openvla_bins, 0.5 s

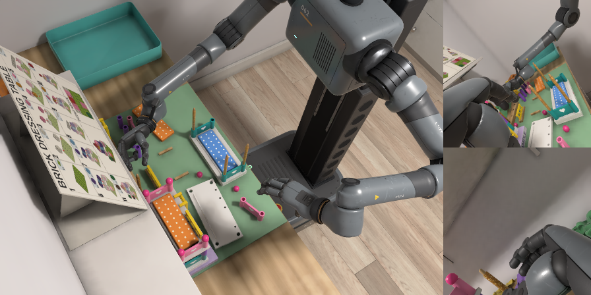R -257 47 1416, 31 85 -43, -95 23 -22, 29, tips 16 24 124, 26 70 125, 6 69 125, -13 41 67. L 168 140 1282, -33 28 90, 71 70 5, 96, tips 17 13 122, 29 -106 123, 6 -107 125, -18 -107 121. Base. Camera 1415, 6 -50 -86

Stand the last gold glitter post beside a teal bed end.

129 130 127 126 131 129 76 128 128 128 128 128 128 128 128 128 128 128 128 128 128 128 128 128 128 255 128 128 128 128 128 128 128 128 128 128 128 128 128 128 128
